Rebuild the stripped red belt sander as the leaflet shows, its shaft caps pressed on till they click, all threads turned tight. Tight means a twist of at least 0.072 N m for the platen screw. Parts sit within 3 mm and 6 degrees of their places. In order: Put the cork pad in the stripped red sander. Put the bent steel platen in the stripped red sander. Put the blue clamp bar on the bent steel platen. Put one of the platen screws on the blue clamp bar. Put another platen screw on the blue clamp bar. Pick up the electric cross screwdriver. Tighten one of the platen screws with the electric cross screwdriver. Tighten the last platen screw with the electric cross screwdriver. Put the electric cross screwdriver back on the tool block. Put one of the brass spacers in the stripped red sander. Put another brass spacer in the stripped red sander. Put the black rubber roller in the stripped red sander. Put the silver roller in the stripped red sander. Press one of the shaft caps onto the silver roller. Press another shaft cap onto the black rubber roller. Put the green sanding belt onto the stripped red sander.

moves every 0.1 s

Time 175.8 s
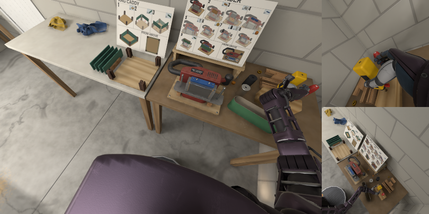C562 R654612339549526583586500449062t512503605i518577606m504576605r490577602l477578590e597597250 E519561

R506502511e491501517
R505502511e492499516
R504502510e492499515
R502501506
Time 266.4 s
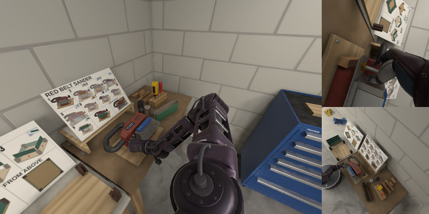C537 R467637352475553581404497472019t513518605i513561606m505537562r492535555l482534548e547568336 E442537

R499455500496503499500r500499501
R498461500492505498500
R498469500487508497500l500499501
R498475502484509497500
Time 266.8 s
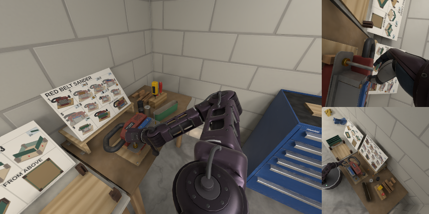C537 R466622352483565574402497480019t513518605i513561606m505537562r492534555l482533549e555563333 E442537

R498479503484510497500
R498483507484511498500
R498487511484512498500t500495500i500505500
R498490516484512499500t500484500i500516500
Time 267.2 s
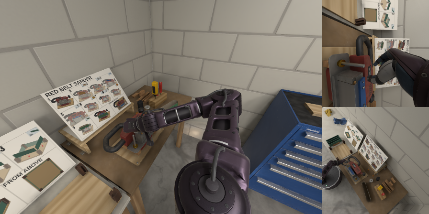C537 R466617355495579561400497495020t513517605i513562606m505537562r492534555l482533550e555562333 E442537

R498492519484512500500t500485500
R498493520484512500500i500510499
R498493521485513501500
R498493520485513502500
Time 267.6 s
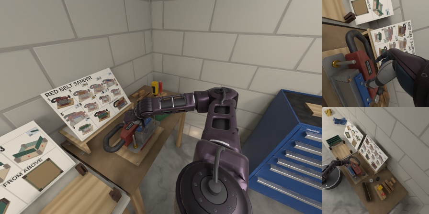C537 R466614364504592539401498515042t512502605i513577605m505537562r492534555l482533550e552561334 E442537

R499493521485513503500
R499493521485512503500
R499494520486512503500
R500494520486513504500
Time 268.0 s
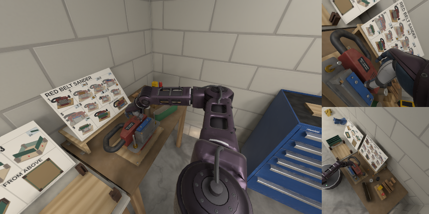C537 R466611372505598518406499533043t513502605i513577605m505537562r492534555l482533550e549560336 E442537

R500494520487513505500
R500495520488514506500
R500496519489515506500
R500497518490516506500
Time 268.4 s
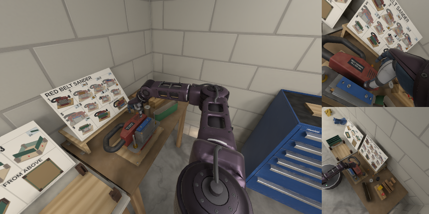C537 R466610380498600499415499552043t513502605i513577605m505537562r492534555l482533550e546560337 E442537

R500498517490516506500
R500499517492516506500
R501499516493517506500
R501500515494517506500e497498502
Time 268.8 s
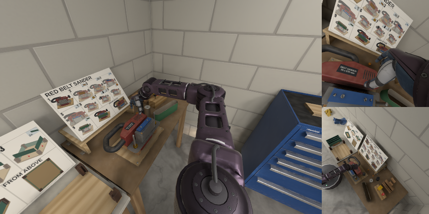C537 R466609387488599489430499571043t513502605i513577605m505537562r492534555l482533550e543560338 E442537

R501501514495518506500e496498502
R500502513496518505500e497499502
R500503512496519505500e497501502
R500502512497519506500e498501501
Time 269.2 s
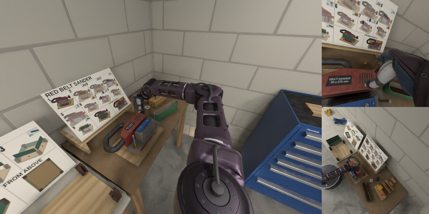C537 R466611393477596487451500587043t513502605i513577605m505537562r492534555l482533550e542560338 E442537

R501502511498518506500
R501502511498518505500
R500503511498519505500
R500503511499519506500
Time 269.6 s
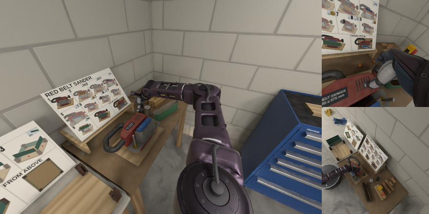C537 R466612398466594492476500597043t513502605i513577605m505537562r492534555l482533550e540560339 E442537

R501503511499519506500
R501502511499519506500
R500502511500518506500
R500503511500518506500
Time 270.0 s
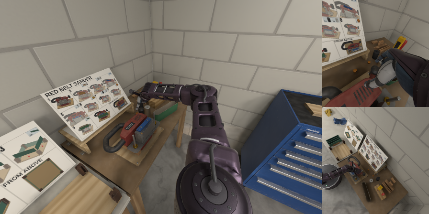C537 R466613403457590501502500600043t513502605i513577605m505537562r492534555l482533550e538561339 E442537

R500503510500518506500
R500502509501516506500
R500501507501513504500
R500500503501508502500
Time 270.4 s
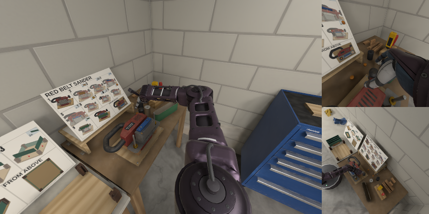C537 R466614408452587511523500597043t513502605i513577605m505537562r492534555l482533550e536562340 E442537

hold
hold
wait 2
Rt500497500i502504501m499500510
Rt500493500i504508500m499511528
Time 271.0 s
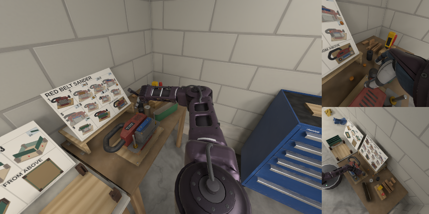C537 R466614408452587512524500597044t513501605i513578605m505536565r492534555l482533550e535562340 E442537

Rt500490499i505510499m499537540
Rt500491498i506508498m501549531
Ri504505499m501537515
Rm501523502
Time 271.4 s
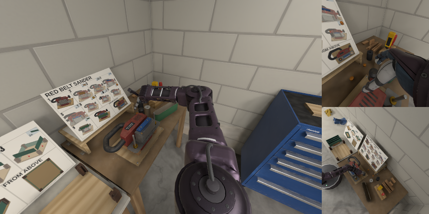C537 R466614408452587512524500597081t513491603i520589604m505580606r492534555l482533550e535562340 E442537

hold
Rm500505499
hold
B500496502
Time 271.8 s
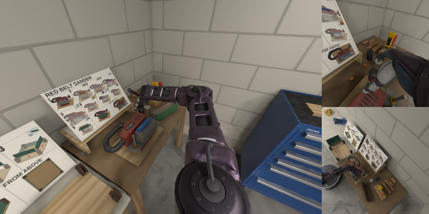C537 R466614408452587512524500597081t512490603i520590604m505589605r492534555l482533550e535562340 E442537

B499489504
B499481508
B499473511
B498465515
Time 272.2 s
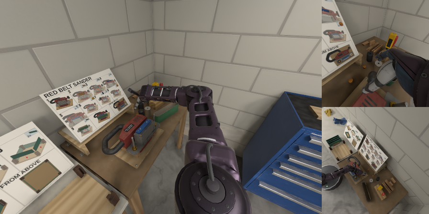C537 R466614408452587512524500597081t512490603i520590604m505590605r492534555l482533550e535563341 E442537

B498457518
B498452520
B498448521
B497445523
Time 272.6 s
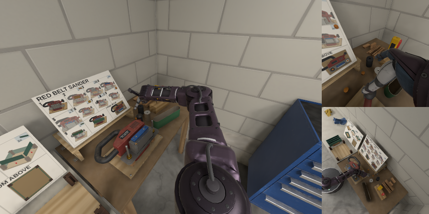C537 R466614408452587512524500597081t512490603i520590604m505590605r492534555l482533550e535563340 E442537

B497442524
B498441525
B498441524
B498443524
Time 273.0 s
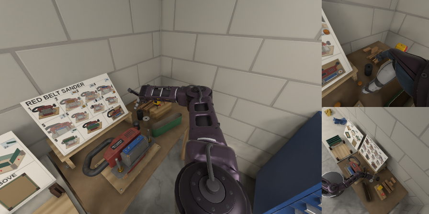C537 R465614408452587512524500597081t512490603i520590604m505590605r492534555l482533550e535563340 E442537

B498446522
B498451521
B498455519
B498461516
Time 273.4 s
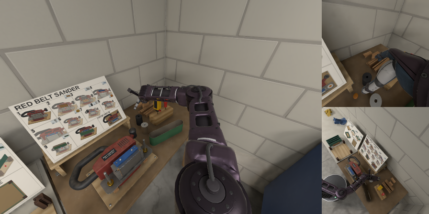C537 R465614407452587512524500597081t512490603i520590604m505590605r492534555l482533550e535562340 E442537

B498469513
B498477510
B499485506
B500493503
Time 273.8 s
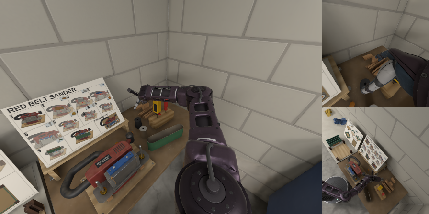C537 R465614407452587512524500597081t512490603i520590604m505590605r492534555l482533550e535562339 E442537

hold
hold
hold
R501500500
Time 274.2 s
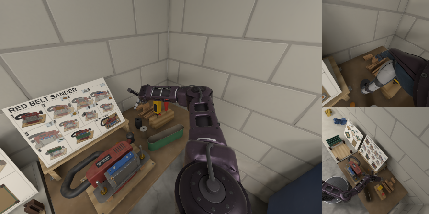C537 R466614408452587512524500597081t512490603i520590604m505590605r492534555l482533550e535562340 E442537

hold
hold
hold
hold
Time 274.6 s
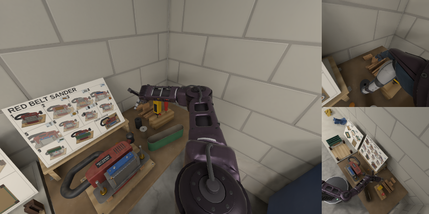C537 R466614408452587512524500597081t512490603i520590604m505590605r492534555l482533550e535562340 E442537

hold
hold
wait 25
R502513498t500507502i500496501m500495500
R504527496t500511502i500488501m500488500
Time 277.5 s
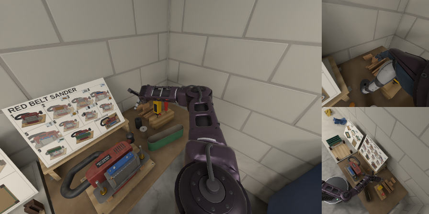C537 R466616408452587512524500597081t512491603i520588605m505589605r492534555l482533550e535563340 E442537

R505539495i500488501m500488500
R505543495i500495500m500495500
R503541496t500499500i500501500
R501534498t500510501i500496501m500495500r500500499l501500500
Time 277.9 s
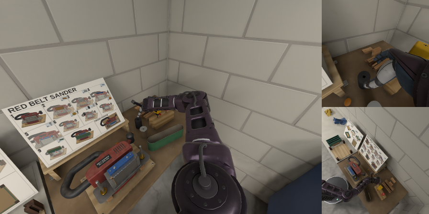C537 R468633406452587512524500597066t513500605i520579606m505579605r492534555l482533550e533568340 E442537

R498522501t500502500i500498500m500498500r499500500
R496513502t501514500i499493500m500493499r500500499
R496506502t500497499i500501499m500501500r500500501
R498503500500501500500
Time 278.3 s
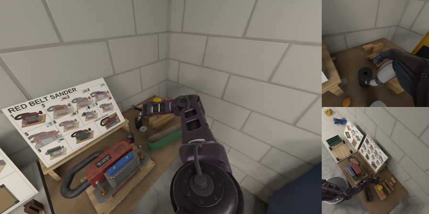C537 R466640407452587512524500597052t513509605i519574606m505573605r492534555l482533550e529572340 E442537

R499502500
hold
hold
hold
hold
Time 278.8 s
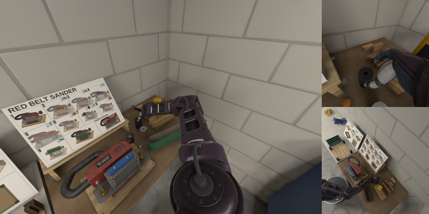C537 R466640408452587512524500597062t512502604i520577605m505576605r492534556l482533550e528572340 E442537

R497507499
R493514499
R491517500
R492515501501500500500e484508499
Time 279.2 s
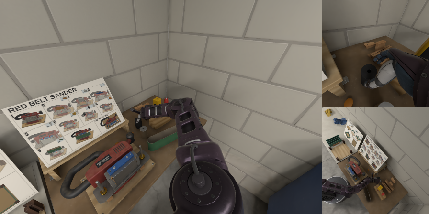C537 R464646408452587512524500597062t512502604i520577605m505576605r492534556l482533550e524575340 E442537

R493512501
R493510500
R496506499
hold
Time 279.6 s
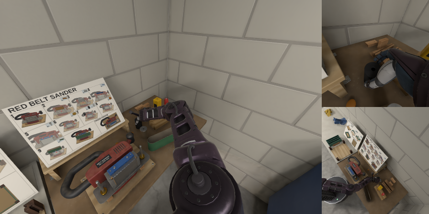C537 R461650409452587513524500597062t512502604i520577605m505576605r492534556l482533550e519578340 E442537

hold
Rt500506500i500493500m500494500
Rt500504500i500497500m500498500
Rt501517499i499491500m500492499r500500498l500500499
Rt500504500i500494500m500495500r500500499l500500501
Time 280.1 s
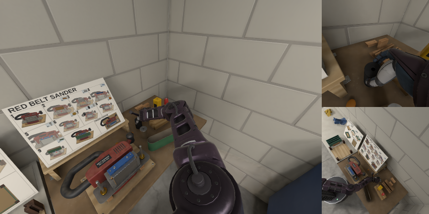C537 R461650409452587513524500597046t513511604i519570605m505570605r492534555l482533549e519578340 E442537

Rt500504500m500495500
Ri500499500m500500501r500500501l500500501
Rt501519497i499493500m500493499r500500499l500500499
Rt503534491i499486498m500485496r500500498l500500498
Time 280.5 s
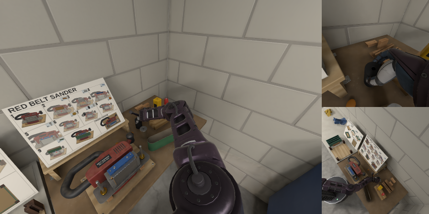C537 R461650409452587513524500597043t513513604i520568605m505568605r492534555l482533550e519578340 E442537

Rt504541485i499480496m500481494
Rt503537487r500500498l501500498
Rt503534488r500500498l501500498
Rt502528492i498484497m499485496r500500498
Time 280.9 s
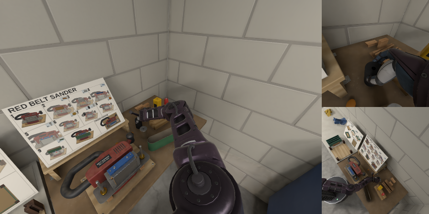C537 R461650409452587513524500597041t513514605i521567605m506568605r492534552l483533548e519578340 E442537

Rt501521495i498488498m499489497r500500498l500500498
R500498498t501513498i499492499m499493499r500500498l500500498
R500492499t501510498i499494499m500494499r500500498
R500484499t501508499i499496500m500496500r500500498l500501498
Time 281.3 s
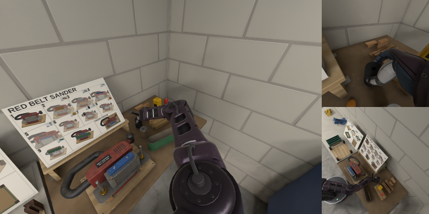C537 R461648409452587513524499597043t513513604i520567605m505568605r492533550l482533545e519578340 E442537

R500478498t501506500i499497500m500497500r500501499
R501476498t502510499i500495500m500495499
R500484498t502518497i500491499m500491498r499502500
Rt503527493i499487498m500487497
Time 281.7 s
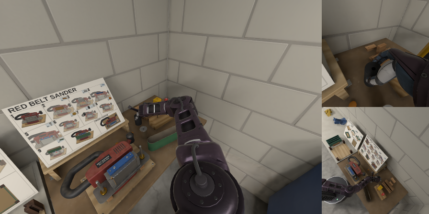C537 R461641409452587513524499597042t513513605i520567605m505568605r492535549l482534544e523573340 E442537

Rt503530491i499485497m500486496r500501499l500501500
Rt502527493i499486498l500501499
R501496498500499501500t501522495i499488498m500488497r500501498
R500483493500497501500t501519496i499490499m500490498
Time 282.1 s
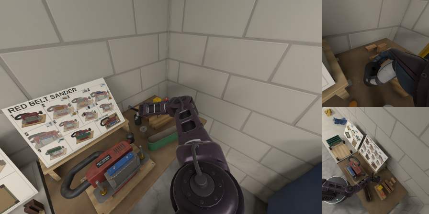C537 R461640408451586512523500597041t513513605i520567605m505567605r492536547l482535543e523573340 E442537

R499467487500495500500t501515497i499492499m500493498
R498454482500494500500t501511498i499494499m500495499
R497449479500492500500t501509499i499496500m500496500
R496448475500489500500t501510499i499495500m500495500
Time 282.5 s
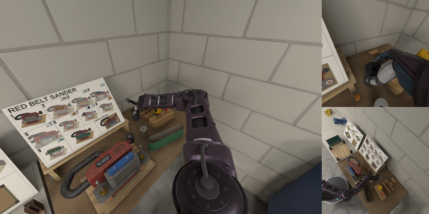C537 R460622401450586507514500599043t513512604i520567605m505568606r492536547l482535543e533566340 E442537

R496450471500486499500t501515497i499492499m500492498r500500501
R495458467500484499500t502522495i499488498m500489497
R494466464500481500500t502523495
R493478463500480500500r500500499
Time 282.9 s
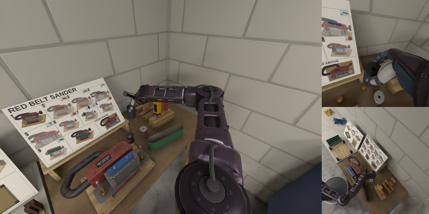C537 R458606388450587496490499600042t513513604i520566605m505567605r492536548l482535543e543561338 E442537

R494488464500480500500t502522495
R493493465500479500500t502521496i499490499
R493496466500479500500t502519496i499491499m500491498
R493497465500480500500t502518497i499492499m500492498
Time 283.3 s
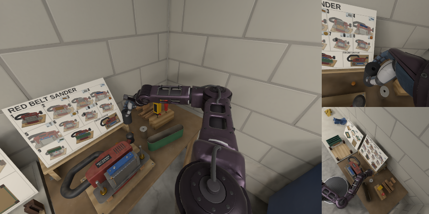C537 R456604375453587484466499594042t513513604i520567605m505567605r492536547l482535543e548560336 E442537

R494498465500480500500t501516497
R493497465500480500500i499493499m500493499
R493497466500480500500t501515498
R493497466500480500500t501516498
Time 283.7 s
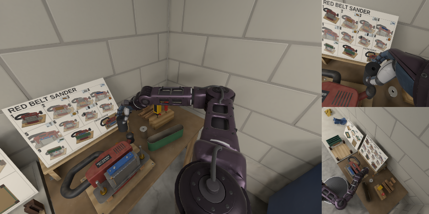C537 R453603359461587471438498578042t514513605i519567605m505568606r492536547l482535543e550560335 E442537

R493498465500480500500t501518497i499491499m500491498
R493498465500480500500t501520496
R493497465500480500500i499490499
R493497465501480500500
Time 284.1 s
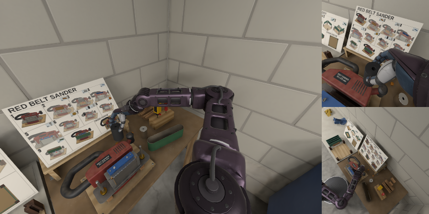C537 R451603346469587462421498561042t513513605i519567605m505568606r492536547l482535543e549560336 E442537

R493497465501480500500t501519497
R493497465500480500500
R493497465500480500500t501518497i500491499
R492498464500481500500t501517497m500492498
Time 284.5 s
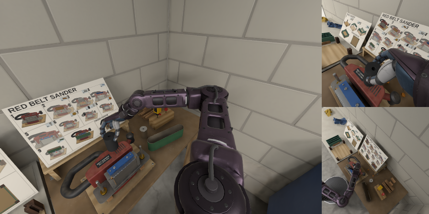C537 R448602330482588456405497532042t513513605i520567606m505568606r492536547l482535543e545561337 E442537

R492498462500481499500t501516497i499492499
R491498455500481500500t501515497m500493498
R490498449500482500500i499493499
R490499446500484500500
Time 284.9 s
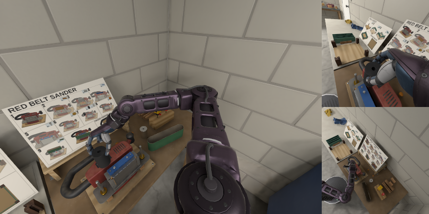C537 R445601311495588453400498507042t513513605i520567605m505568605r492536547l482535543e538562339 E442537

R491500449500486500500t502520496i499491499m500491498
R493504464500491500500t502522495i499489498m500489498
R496508479500495500500t502523495e487490503
R499508491e494487502
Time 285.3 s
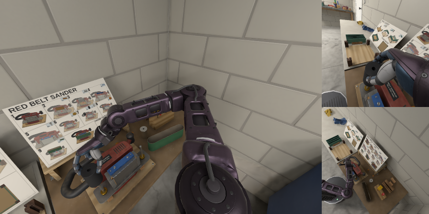C537 R443604298501588453400498494042t513513605i520567605m506567605r492536547l482535543e530562341 E442537

R500505497t502521496
R500504499t502520496i499490499m499490498
Rt502518496i499491499m499491498
Rt501517497i499492499m500492498
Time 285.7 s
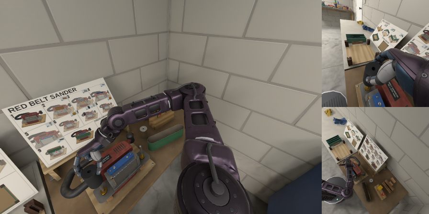C537 R443605298501588453400498495042t514513605i519567605m505567605r492536547l482535543e529560341 E442537

Rt501516497m500493498
hold
Rt501517497m500492498
Rt501519496i500491499m500491498
Rt501520496i500490499
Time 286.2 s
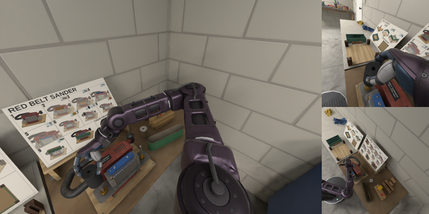C537 R443605298501588453400498495042t514513605i520567605m505567605r492536547l482535543e529560341 E442537

hold
R500500498501500501500i499490499
R500502498502500501500t501519496
R501503498
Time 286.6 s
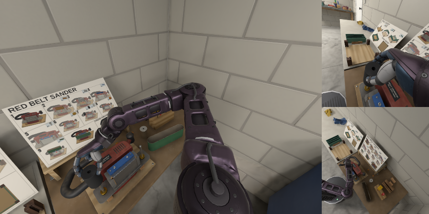C537 R443606298500589454400497495042t513513604i520567605m505567605r492536547l482535543e529560341 E442537

R500505499501500500500
R500506499501500500500
R500505499t501518497i499491499
R500503498
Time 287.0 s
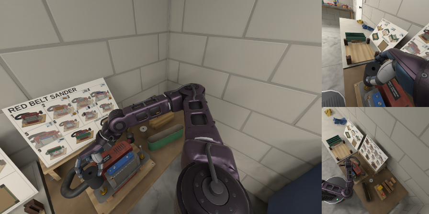C537 R443608298500589455400497495042t513513604i520567605m505567605r492536547l482535543e529561341 E442537

hold
Rt501517497m500492499
hold
R500501499
